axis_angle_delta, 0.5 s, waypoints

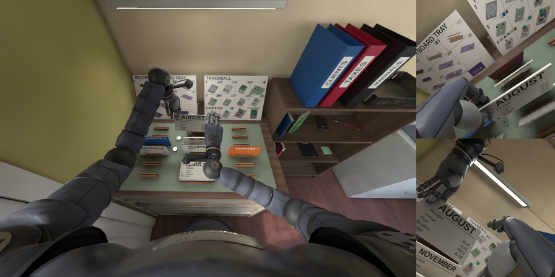R 545 -6 209, 80 -1 -60, 60 -1 80, 96, tips 15 -19 119, 21 111 122, 4 113 121, -12 114 118, -28 111 98. L 605 152 223, -38 -2 -93, -93 1 38, 0, tips 15 -39 123, 21 -53 125, 4 -54 124, -12 -49 122, -27 -51 110. Base. Head 0 54. Camera 123 0 716, 58 0 -81, 0 -100 0

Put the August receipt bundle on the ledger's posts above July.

right position: 3.3 5.0 -0.7; rotation: 0.00 -1.00 -0.01 10.4; thumb: 0.0 -0.1 0.0; index: 0.0 0.4 -0.3; middle: 0.0 0.0 0.0; little: 0.0 0.0 0.0
left position: 0.2 -4.6 0.0; rotation: -0.11 0.99 -0.01 3.8; thumb: 0.0 -1.0 -0.3; index: -0.1 0.8 -0.3; middle: 0.1 0.4 -0.1; ring: 0.0 -0.1 0.0; little: 0.0 0.0 0.0
